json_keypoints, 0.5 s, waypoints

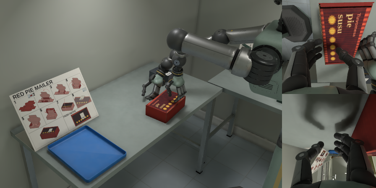R 725 8 54, 20 62 -76, -97 21 -9, 28, tips 0 -23 145, 23 22 147, 0 22 147, -23 22 147. L 532 16 125, 5 -2 -100, 99 -12 5, 38, tips 0 28 145, 23 -27 147, 0 -27 147, -23 -27 147. Base. Camera -133 1375 1051, 47 -71 -52, -83 -56 2
{"right": {"points": [700.5, -67.2, 144.5, 748.0, 2.5, 55.9, 701.6, 12.6, 51.7], "thumb": [0.0, -23.4, 145.1], "index": [23.0, 22.1, 146.7], "middle": [0.0, 21.9, 146.7], "ring": [-23.0, 22.0, 146.7]}, "left": {"points": [526.4, 19.0, 244.8, 561.0, 12.9, 126.5, 504.0, 19.9, 123.4], "thumb": [0.0, 28.1, 145.4], "index": [23.0, -26.9, 147.0], "middle": [0.0, -27.1, 146.9], "ring": [-23.0, -27.0, 146.6]}, "base": [0.0, 0.0, 0.000]}

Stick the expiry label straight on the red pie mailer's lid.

{"right": {"points": [696.8, -154.2, 191.3, 743.4, -92.4, 96.4, 708.2, -61.5, 112.0], "thumb": [0.0, -24.4, 145.0], "index": [23.0, 22.9, 146.7], "middle": [0.0, 22.7, 146.7], "ring": [-23.0, 22.8, 146.7]}, "left": {"points": [577.6, 71.3, 240.8, 611.8, 26.0, 124.1, 536.1, 89.2, 119.2], "thumb": [0.0, 51.0, 145.5], "index": [23.0, -48.8, 147.1], "middle": [0.0, -48.8, 147.0], "ring": [-23.0, -48.7, 146.6]}, "base": [0.0, 0.1, 0.000]}
